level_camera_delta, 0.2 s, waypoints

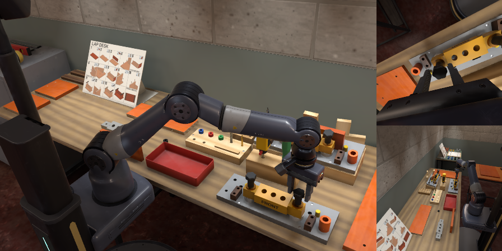R 268 775 767, 0 100 1, -73 -1 68, 45. Base. Camera 899, -5 55 84, 100 9 0

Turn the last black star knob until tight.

R500500500500446500500 B500500500
